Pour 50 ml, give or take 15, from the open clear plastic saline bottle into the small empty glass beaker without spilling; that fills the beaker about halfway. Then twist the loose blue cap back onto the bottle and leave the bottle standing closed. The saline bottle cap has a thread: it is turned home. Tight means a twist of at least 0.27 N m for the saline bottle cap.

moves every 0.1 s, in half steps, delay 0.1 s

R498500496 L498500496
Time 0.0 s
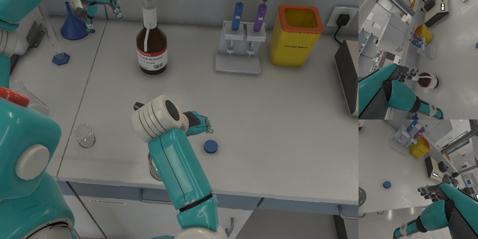C556 R506633333500600500576500565063t510492581i514569582m503570583r492570580l481569568e508617273 L461608388500600500424500435063t510508581i514431582m503430583r492430580l481431568e405605372

R498504496 L498504496e512512505
R499518498e503526505 L501518497e522538511
R499536498e505546509 L501536497e528560515
R501548497e506556506 L499548498e526572515
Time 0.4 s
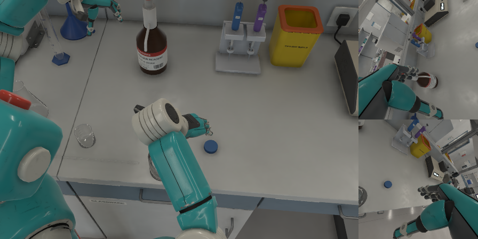C556 R506638333500600500576500565063t510492581i514569582m503570583r492570580l481569568e508622274 L461612388500600500424500435063t510508581i514431582m503430583r492430580l481431568e408613374

R499552498e506556506 L498554496e525574514
R498550496e506554506 L498550496e524570512
R498542496e505548504 L498540496e524560507
R498532496e504542507 L497532495e527550504
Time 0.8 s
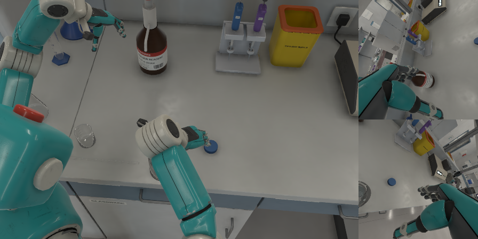C556 R506649333500600500576500565063t510492581i514569582m503570583r492570580l481569568e509633274 L461623388500600500424500435063t510508581i514431582m503430583r492430580l481431568e413628376

R497516495e502530508 L497518495e521532500
hold
hold
hold
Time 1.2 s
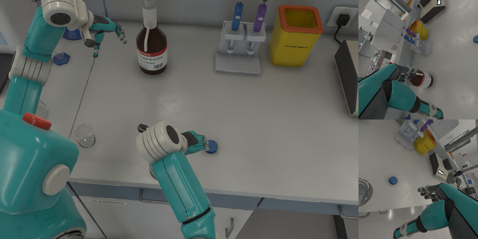C556 R506651333500600500576500565063t510492581i514569582m503570583r492570580l481569568e510637275 L461625388500600500424500435063t510508581i514431582m503430583r492430580l481431568e415632376

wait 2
R499500498t500499500i500502500
Rt500495498i500507497m500504498r500502499
Rt499489494i500513493m500510495r500507496l500504498
Rt499486491i500514491m500515491r500511494l499508494
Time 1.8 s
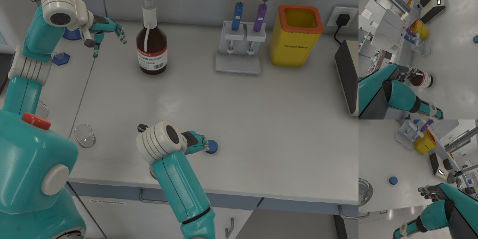C556 R506651333500600500576500565063t510490580i514573581m503572582r492571580l481569568e510637275 L461626388500600500424500435063t510508581i514431582m503430583r492430580l481431568e415632377

Rt500488490i500512490m500512491r500515490l498513489
Rm500509493l499510490
Ri500504495r500507494
hold
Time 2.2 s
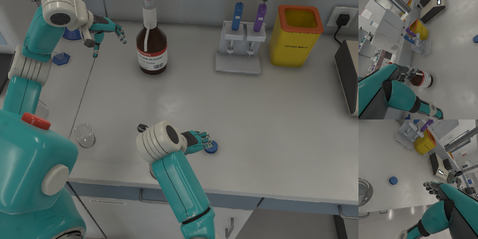C556 R506651333500600500576500565063t510476570i514586571m502587572r492586570l480580558e510637275 L461626388500600500424500435063t510508581i514431582m503430583r492430580l481431568e415632377

Rl499502497
R499500498
R498502501504500503500
R500504504511500508500l499502497
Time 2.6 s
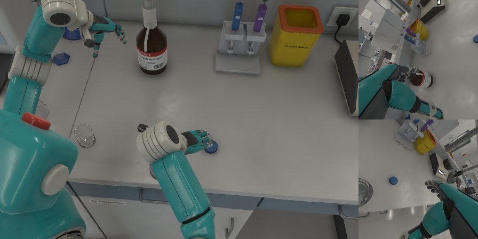C556 R506651333499600501576500565063t510476569i514587570m502588571r492588568l480581557e510637275 L461626388500600500424500435063t510508581i514431582m503430583r492430580l481431568e415632377

R503504510517500511500
R506506515525500516500l499502497
R508506519531502520500
R510506519537504523500e508542485
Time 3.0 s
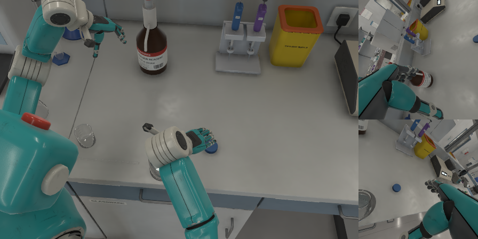C556 R507652337488598518577498564063t510476569i514587570m502588571r492588568l480581557e511642272 L461626388500600500424500435063t510508581i514431582m503430583r492430580l481431568e415632377

R515504519544504527500e507550483 Le506504499
R520500517547506529500e504552478
R527496513553510531500e501550472
R537492505556514529500e497552465
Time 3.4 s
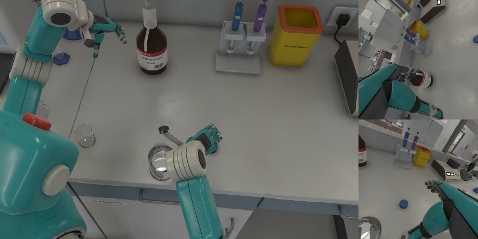C556 R510652342472584547580494560063t510476569i514587570m503588571r492588568l480582556e512650269 L461625388500600500424500435063t510508581i514431582m503430583r492430580l481431568e415632376

R545490494558516528500e494552458
R552488479559518525500e488548452
R560492464557522522500l500501498e484544448
R565498447551524519500e479534443
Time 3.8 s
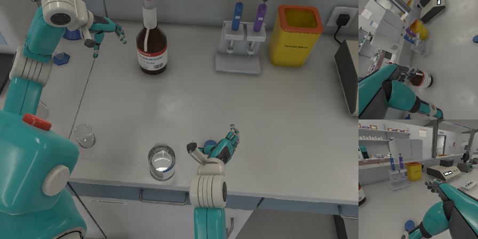C556 R523649339467545583590487542063t510476569i514587570m503588571r492588568l480582555e509662256 L461625388500600500424500435063t510508581i514431582m503430583r492430580l481431568e415632376

R566502433543526513500e474524439
R560502425538526507500e472514438
R547500423534520500500
R532496424530514493500
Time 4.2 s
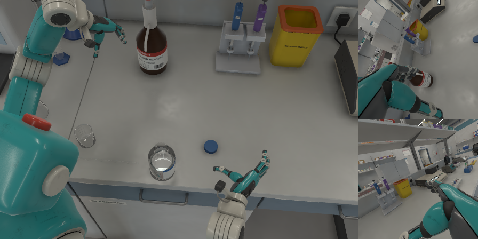C556 R537649324481516597596483521063t510476569i514587570m503588571r492588568l480582556e503665241 L461625388500600500424500435063t510508581i514431582m503430583r492430580l481431568e415632376

R520492431524508490500
R509496443514502488500
R502504453503498489500
R496510466496494493500
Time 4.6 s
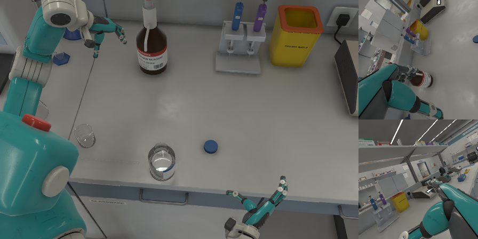C556 R540648313485506599595474516063t510476569i514587570m503588571r492588568l480582555e498659233 L461625387500600500424500435063t510508581i514431582m503430583r492430580l481431568e415632376

R488514481493488495500e495446491
R481518494489482497500e503450505
R477520508488478499500e509442518
R472522519488474502500
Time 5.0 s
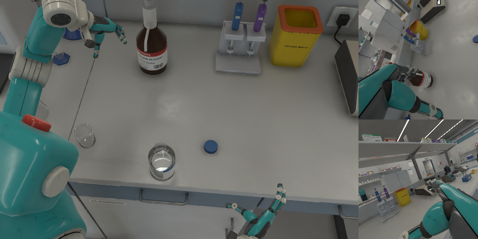C556 R538652310473514595591472530063t510476569i514587570m503588571r492588568l480583555e498644232 L461625387500600500424500435063t510508581i514431582m503430583r492430580l481431568e415632376

R468526526488472504500
R462528531490468507500
R460530535492468511500
R455532535493468513500
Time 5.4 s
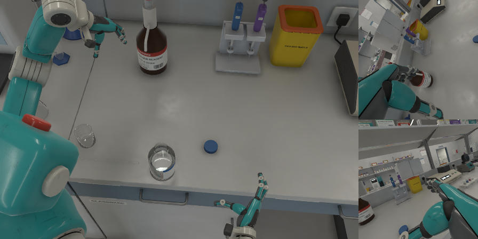C556 R531658316454518587584479549063t510476569i514587570m503588571r492588568l480583555e501637238 L461626388500600500424500435063t510508581i514431582m503430583r492430580l481431568e415632376

R454532533494470514500
R455530531494472514500
R458526527496474514500
R462524522498478513500
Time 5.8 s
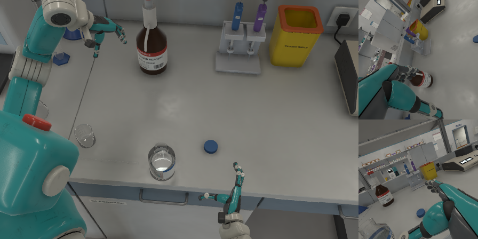C556 R521665324432515572572491569063t510476569i514587570m503588571r492588568l480583555e506635250 L461626388500600500424500435063t510508581i514431582m503430583r492430580l481431568e415632376

R468520517498482513500
R473516512499484512500
R479510507499488507500
R487506505500494504500
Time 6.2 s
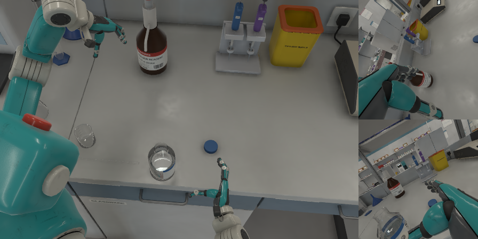C556 R515669327424510564564497577063t510476569i514587570m503588571r492588568l480583555e508636255 L461626388500600500424500435063t510508581i514431582m503430583r492430580l481431568e415632376

R494502501
hold
hold
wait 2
R496496497
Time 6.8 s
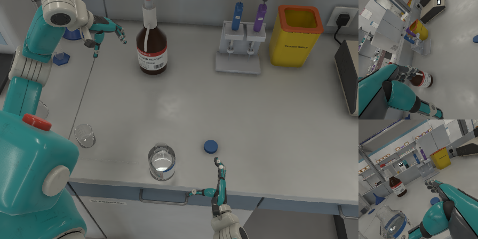C556 R514669328423509563563498578063t510476569i514587570m503588571r492588568l480583555e509636256 L461626388500600500424500435063t510508581i514431582m503430583r492430580l481431568e415632376

R495496496
hold
hold
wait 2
R506496494500506496500
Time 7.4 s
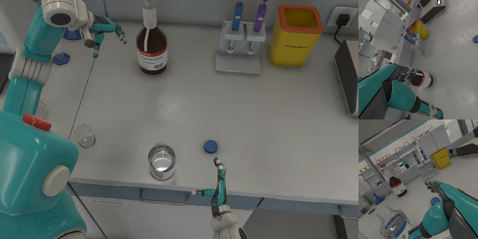C556 R514669327423509563563498578063t510476569i514587570m503588571r492588568l480583555e508636255 L461626388500600500424500435063t510508581i514431582m503430583r492430580l481431568e415632376

R526492484503520489500e496496488
R547488468505536484500e490498469
R562488454503548480500e485506449
R570492440503556480500e479514439
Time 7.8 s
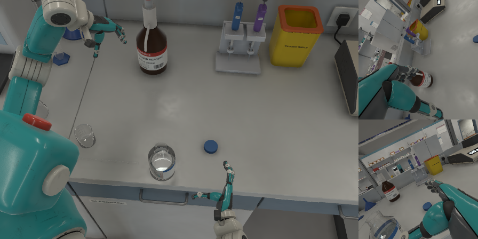C556 R522668323437514577576490564063t510476569i514587570m503588571r492588568l480583555e506636247 L461626388500600500424500435063t510508581i514431582m503430583r492430580l481431568e415632376

R568502432499562485500e475526436
R556518430494560492500e471538436
R532536440492550502500e470558443
R504550464491534514500e472572456
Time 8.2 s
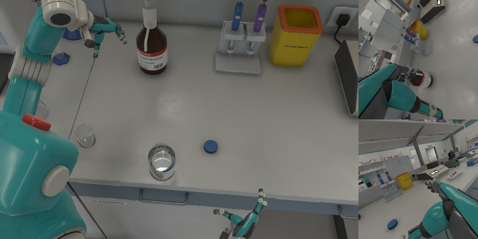C556 R537671309477520595595483526063t510476569i514587570m503588571r492588568l480583555e499645233 L461625387500600500424500435063t510508581i514431582m503430583r492430580l481431568e415632376

R471554497492514520500e473582471
R441546529496492522500e482588491
R415530558501472520500
R399508574507458512500
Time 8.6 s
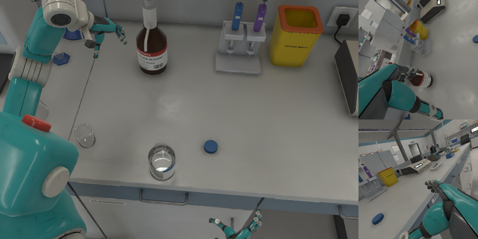C556 R530681312479520596598499522063t510476569i514587570m503588571r492588568l480583555e495662230 L462625387500600500424500435063t510508581i514431582m503430583r492430580l481431568e415631376

R398492572511454508500e502572533
R406480561514456501500e504560537
R423476543512462498500e505542531
R448480525510474497500e504526525
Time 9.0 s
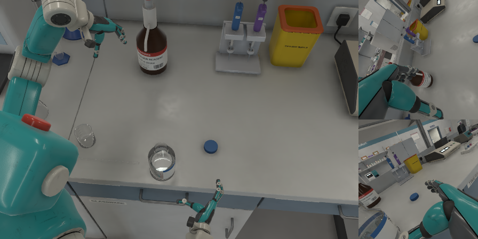C556 R509680326448511585585500552063t510476569i514587570m503588571r492588568l480583555e496674237 L461626388500600500424500435063t510508581i514431582m503430583r492430580l481431568e415632376

R475490509506488499500e502512512
Re501504506
hold
hold
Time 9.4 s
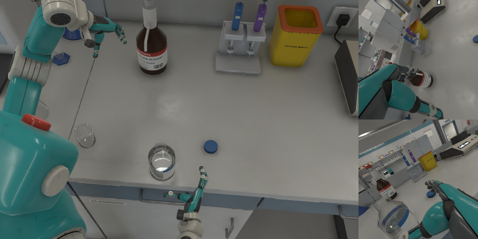C556 R504678328441508580580497559063t510476569i514587570m503588571r492588568l480583555e496675238 L461625388500600500424500435063t510508581i514431582m503430583r492430580l481431568e415632376

hold
hold
R489514517500492500500t500502503i500495504m500494504r500495504l501496505e498532526
R479530538500482500500t500504504e494556548
R471536552500478500500t500504504m500495504r500495504l501496505e494556562
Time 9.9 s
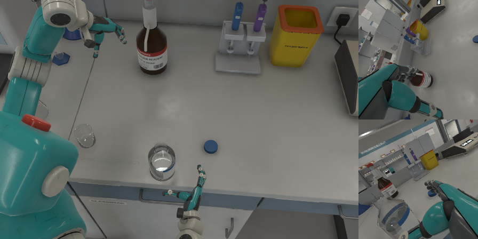C556 R502681332436508576576498564063t510477572i514584573m503584574r492585571l480580558e496681243 L461626388500600500424500435063t510508581i514431582m503430583r492430580l481431568e415632376

R462534556499480498500i500496504m500496503r500496503e495544564
R456526553499486498500i500497503e499528555
R455516544t500502501i500497502
R466508529500498500500t500502501
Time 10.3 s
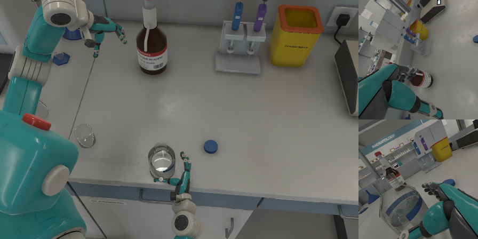C556 R493687344428509569569497572063t510480574i514580576m503580577r492581574l481578560e496687254 L461626388500600500424500435063t510508581i514431582m503430583r492430580l481431568e415632376

R477504517t500504502i500497501m500498501
Rt500500501i500500499m500500499
R496498500t500501500i500499500m500499500
Rt500499500i500502499m500501500
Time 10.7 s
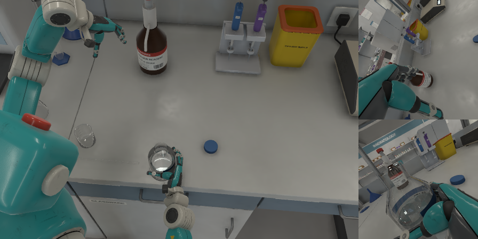C556 R490688346428509569569497572063t510483576i514578576m503579577r492581574l481578560e496687256 L461626388500600500424500435063t510508581i514431582m503430583r492430580l481431568e415632376

Rm500501500
Rt500501501i500497502m500496503r500495503l501495504
Rt500505503i500496503m500495503
Ri500496503m500495503r500495503
Ri500496503m500495503r500496503l500496503
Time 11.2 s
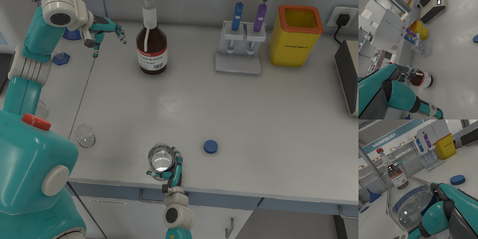C556 R490688346428509569569497572063t510485578i514576578m503576580r492576577l482574564e496687256 L461626388500600500424500435063t510508581i514431582m503430583r492430580l481431568e415632376

Ri500494504m500495503r500496503l500496503
Rt501502501i500498501m500495502r500495503l500496503
Rt500497498i500499500m500494501r500494501l500496503
Ri500501499m500495500r500493501
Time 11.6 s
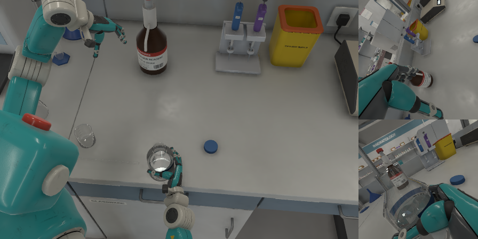C556 R491688346428509569569497572063t510487579i514573581m503570583r492571580l482569567e496687256 L461626388500600500424500435063t510508581i514431582m503430583r492430580l481431568e415632376

Ri500501499m500495500r500495500l500497502
Rm500495500r500495500l500496502
Rm500495500r500496500l500496502
Ri500501499m500499500r500497500
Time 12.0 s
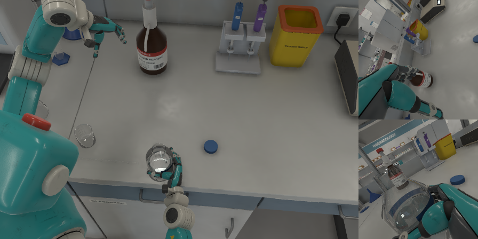C556 R490688346428509569569497572063t510484577i514572581m503564583r492564580l482565570e496687256 L461626388500600500424500435063t510508581i514431582m503430583r492430580l481431568e415632376

Rt500510504i500492503m500498500
Rt501521506i500486504m500495500r500497500
R497494499t501529506i500484504m500491500r500496500
R495478503501498497500m500490500r500495500
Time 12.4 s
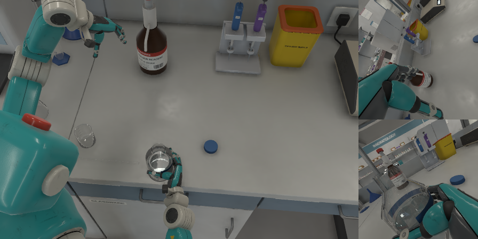C556 R490688346428509569569498572063t510487578i514568582m503564583r492563580l482563570e497687256 L461626388500600500424500435063t510508581i514431582m503430583r492430580l481431568e415632376

R492460506500496496500r500494500l500498501
R479454516501492488500m501489499r501493501
R467460527501486481500t500524503
R454474538502482474500
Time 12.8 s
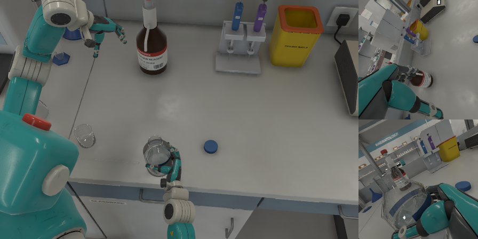C556 R488681349425514565565493576063t511489580i514568583m502564583r492563580l482562571e502682261 L461626388500600500424500435063t510508581i514431582m503430583r492430580l481431568e415632376

R448486543500478470500t498523503l500498501
R447492546502478470500
R447492546502478470500
R446492544502476470500t497523503r500494500
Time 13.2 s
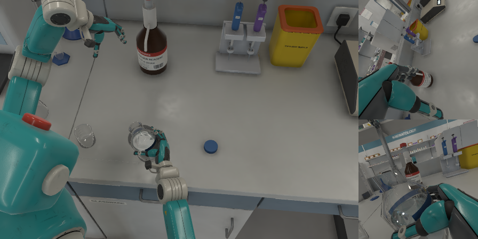C556 R477679359421530553549480585063t511489580i514568583m503564583r492563581l481562571e502681275 L461626388500600500424500435063t510508581i514431582m503430583r492430580l481431568e415632376

R446492544501476468500
R446492544501478468500
R447494541502478470500
R448494539502478470500t497522503m500490500r501494500l501499500
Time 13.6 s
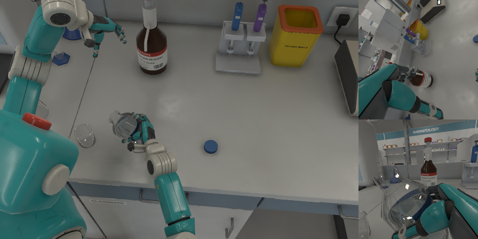C556 R467678368421546541530471591063t510488580i514568583m503563583r491563580l481562571e501678286 L461626388500600500424500435063t510508581i514431582m503430583r492430580l481431568e415632376

R452496534504482469500
R459500522506488468500
R465506507506492465500
R471510497509496466500
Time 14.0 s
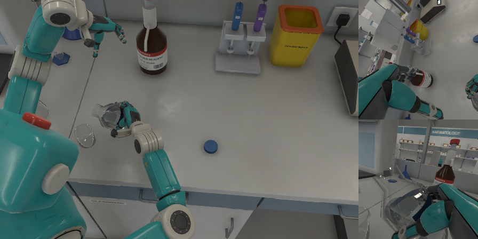C556 R457679376431565532508463593063t510488580i514567583m502563583r492562580l482561571e497672299 L461626388500600500424500435063t510508581i514431582m503430583r492430580l481431568e415631376

R476512493510498468500t496521503i500488502l499500500
R484508491507500476500
R489504492504500486500
R494502494503500494500
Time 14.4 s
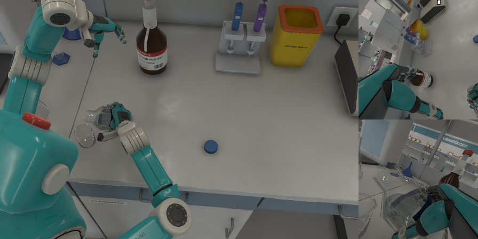C556 R453682376446576535499458591063t510488580i514566583m502563583r492562580l481562571e496672300 L461626388500600500424500435063t510508581i514431582m503430583r492430580l481431568e415631376

hold
Rt495520503i500491502m501489500r501493500l500499500
hold
hold
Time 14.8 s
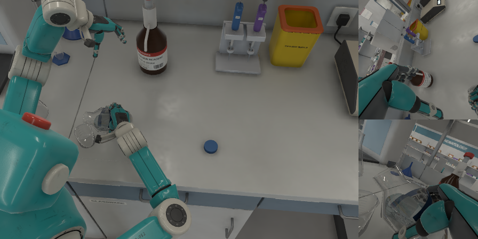C556 R453683376447577536498457590063t509488580i514567583m503563583r492562580l481561571e496673300 L461626388500600500424500435063t510508581i514431582m503430583r492430580l481431568e415631376

hold
R499496494
R498498492
hold
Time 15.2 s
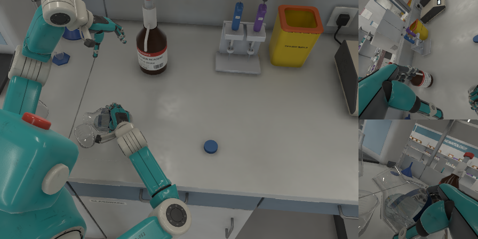C556 R453682376447577536498457590063t509487579i514567583m503563583r492562580l482561571e496672300 L461626388500600500424500435063t510508581i514431582m503430583r492430580l481431568e415631376

hold
Rt497520503m500491499r500494501
hold
R498496496502500495500
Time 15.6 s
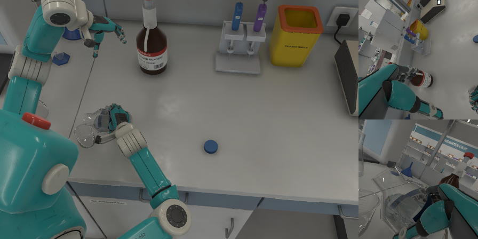C556 R452683376447577536498457590063t509487579i514567583m503563583r492562581l482561571e496673300 L461626388500600500424500435063t510508581i514431582m503430583r492430580l481431568e415631376

R497498499504498486500
R495500498506498481500t498520503i500491502r500496500
R494502497508500477500
R494500494509500475500
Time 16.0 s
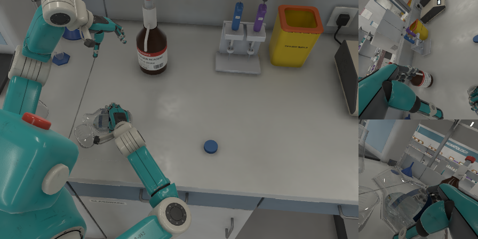C556 R452683376455581538492454589063t509488579i514567583m503563583r492562581l482561571e495672301 L461626388500600500424500435063t510508581i514431582m503430583r492430580l481431568e415631376

R494496494509500475500t501530503i500481501m500488499r500498500l500498501
R494490494507500476500t501532502
R494486494507500476500
R495486496507500478500
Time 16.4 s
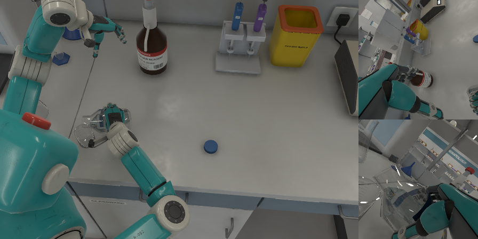C556 R451682376471585543484451586063t512489580i513565583m502563583r492563581l481561571e495671302 L461626388500600500424500435063t510508581i514431582m503430583r492430580l481431568e415631376

R495486496506500481500t499534502i500481500m501485498
R497488495504500486500
R497490495504500491500
R498494496502500495500
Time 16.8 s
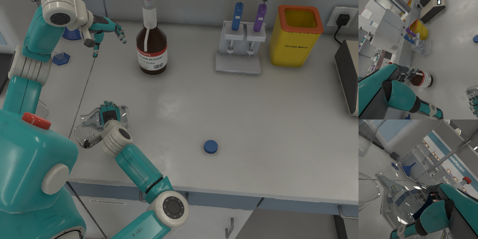C556 R451680376481587546478451584063t513489580i513565583m503563583r491563581l481561571e495669303 L461626388500600500424500435063t510508581i514431582m503430583r492430580l481431568e415631376

R500496496501500497500
R500498496
R498498496
hold
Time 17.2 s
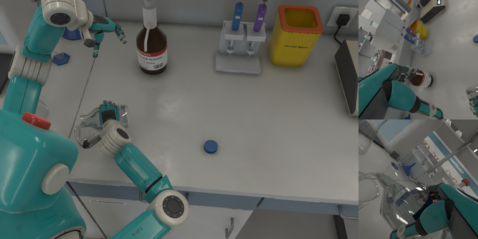C556 R451680376483587547477450584063t513489580i513564583m503563583r492563581l481561572e495669303 L461626388500600500424500435063t510508581i514431582m503430583r492430580l481431568e415631376

R497498495
hold
R497496495
hold
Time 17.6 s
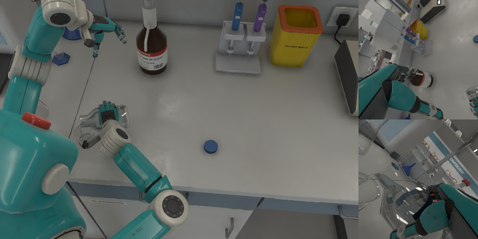C556 R451680376483587547477450584063t513489580i513564583m503563583r492563581l481561572e495669303 L461626388500600500424500435063t510508581i514431582m503430583r492430580l481431568e415631376

hold
R498498496
hold
R498500496498500505500
